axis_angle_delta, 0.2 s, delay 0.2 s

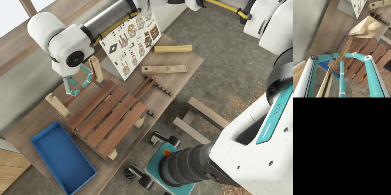R 540 70 293, 0 1 -100, -100 0 0, 22, tips 0 -18 200, 15 9 200, -15 9 199. Base. Camera 176 205 966, 18 -36 -92, -79 -60 8

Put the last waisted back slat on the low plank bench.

position: 0.0 0.1 -2.6; gripper: 2.3; thumb: 0.0 0.0 0.0; index: 0.0 0.0 0.0; middle: 0.0 0.0 0.0
base: 0.0 0.0 0.0
